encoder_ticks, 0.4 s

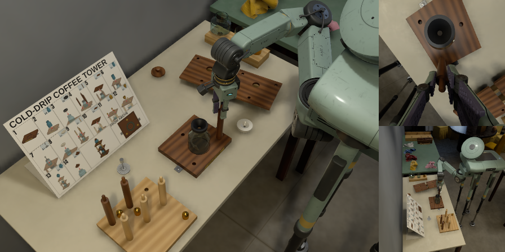R joints 62 101 -68 140 -66 95 21, 503 56 173, -1 0 -100, 87 -49 -1, 20. Torso joints 611. Base. Camera 41 770 1156, 40 -48 -78, -76 -65 0
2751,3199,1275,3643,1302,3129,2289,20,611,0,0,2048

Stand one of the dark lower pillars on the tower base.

2751,3193,1259,3649,1287,3121,2290,34,611,0,0,2048
